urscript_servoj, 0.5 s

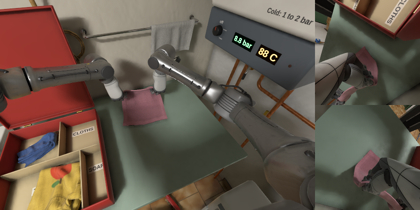R joints 57 29 -42 80 64 -93 -137, 764 -134 118, 64 22 -73, -76 6 -65, 0, tips 17 40 136, 26 52 135, 9 55 137, -11 52 131. L joints 80 38 -85 83 96 -56 -125, 756 59 118, 66 -29 -70, 75 18 63, 0, tips 17 -41 136, 25 -51 135, 9 -55 137, -11 -52 131. Torso joints 796. Base. Head -12 46. Camera 138 -16 646, 68 -14 -72, -20 -98 0
servoj([0.9955, 0.5064, -0.7267, 1.4004, 1.1225, -1.6301, -2.3913]) # right
rq_move(255) # right
set_thumb([0.017, 0.040, 0.136]) # right
set_index([0.026, 0.052, 0.135]) # right
set_middle([0.009, 0.055, 0.137]) # right
set_ring([-0.011, 0.052, 0.131]) # right
servoj([1.4042, 0.6608, -1.4763, 1.4466, 1.6741, -0.9857, -2.1763]) # left
rq_move(255) # left
set_thumb([0.017, -0.041, 0.136]) # left
set_index([0.025, -0.051, 0.135]) # left
set_middle([0.009, -0.055, 0.137]) # left
set_ring([-0.011, -0.052, 0.131]) # left
set_torso([0.796])
set_base([0.000, 0.000, 0.0000])
set_head([-0.2024, 0.8005])

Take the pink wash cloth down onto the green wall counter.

servoj([0.8937, 0.5567, -0.7264, 1.6023, 1.0780, -1.6400, -2.2808]) # right
set_thumb([0.021, 0.076, 0.119]) # right
set_index([0.019, 0.034, 0.127]) # right
set_middle([0.006, 0.043, 0.131]) # right
set_ring([-0.011, 0.052, 0.132]) # right
servoj([1.3860, 0.7196, -1.5253, 1.6290, 1.5590, -0.9207, -2.0360]) # left
rq_move(254) # left
set_thumb([0.022, -0.077, 0.119]) # left
set_index([0.020, -0.034, 0.126]) # left
set_middle([0.006, -0.042, 0.130]) # left
set_ring([-0.011, -0.051, 0.131]) # left
set_torso([0.795])
set_base([0.000, 0.000, -0.0001])
